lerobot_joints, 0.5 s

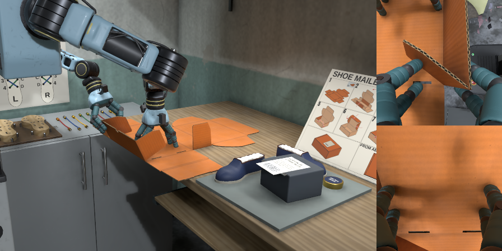R joints 61 25 -94 92 62 -76 69, 416 -60 884, 0 0 -100, 100 3 0, 112, tips 19 -66 130, 19 67 131, -19 67 131, -19 -66 130. L joints 27 66 -69 125 63 -40 52, 333 112 923, 14 -57 -81, -99 -4 -15, 47, tips 19 34 132, 19 -29 131, -19 -32 131, -19 30 131. Torso joints 830. Base. Camera -213 -1201 1376, 53 79 -31, 84 -55 1
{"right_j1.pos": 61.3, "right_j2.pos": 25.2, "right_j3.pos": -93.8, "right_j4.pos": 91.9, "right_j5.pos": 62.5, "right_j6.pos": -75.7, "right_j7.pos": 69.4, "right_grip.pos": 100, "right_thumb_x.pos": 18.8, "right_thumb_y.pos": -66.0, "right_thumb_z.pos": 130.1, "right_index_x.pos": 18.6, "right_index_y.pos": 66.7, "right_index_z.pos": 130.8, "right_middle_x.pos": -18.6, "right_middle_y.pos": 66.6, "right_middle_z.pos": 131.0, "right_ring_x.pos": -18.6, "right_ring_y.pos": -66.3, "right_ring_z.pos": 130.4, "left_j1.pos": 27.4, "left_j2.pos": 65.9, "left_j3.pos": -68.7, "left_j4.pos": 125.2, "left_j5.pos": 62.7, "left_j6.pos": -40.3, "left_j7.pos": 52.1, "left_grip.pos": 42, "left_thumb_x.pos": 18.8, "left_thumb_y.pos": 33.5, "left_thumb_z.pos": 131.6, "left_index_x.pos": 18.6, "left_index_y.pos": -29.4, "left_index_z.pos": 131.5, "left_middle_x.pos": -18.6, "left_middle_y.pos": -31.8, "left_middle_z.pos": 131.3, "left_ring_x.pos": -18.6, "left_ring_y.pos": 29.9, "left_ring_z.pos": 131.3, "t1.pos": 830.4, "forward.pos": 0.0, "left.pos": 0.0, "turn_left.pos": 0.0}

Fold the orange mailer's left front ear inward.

{"right_j1.pos": 60.7, "right_j2.pos": 24.8, "right_j3.pos": -94.1, "right_j4.pos": 90.8, "right_j5.pos": 62.3, "right_j6.pos": -75.0, "right_j7.pos": 69.1, "right_grip.pos": 91, "right_thumb_x.pos": 19.1, "right_thumb_y.pos": -63.0, "right_thumb_z.pos": 131.8, "right_index_x.pos": 18.6, "right_index_y.pos": 62.5, "right_index_z.pos": 133.0, "right_middle_x.pos": -18.6, "right_middle_y.pos": 63.5, "right_middle_z.pos": 132.0, "right_ring_x.pos": -18.6, "right_ring_y.pos": -61.5, "right_ring_z.pos": 132.1, "left_j1.pos": 27.2, "left_j2.pos": 63.5, "left_j3.pos": -68.8, "left_j4.pos": 125.3, "left_j5.pos": 60.1, "left_j6.pos": -41.8, "left_j7.pos": 54.8, "left_grip.pos": 43, "left_thumb_x.pos": 18.8, "left_thumb_y.pos": 34.0, "left_thumb_z.pos": 130.6, "left_index_x.pos": 18.6, "left_index_y.pos": -30.0, "left_index_z.pos": 131.4, "left_middle_x.pos": -18.6, "left_middle_y.pos": -21.7, "left_middle_z.pos": 131.4, "left_ring_x.pos": -18.6, "left_ring_y.pos": 25.8, "left_ring_z.pos": 131.3, "t1.pos": 829.8, "forward.pos": -0.1, "left.pos": -0.1, "turn_left.pos": 0.0}
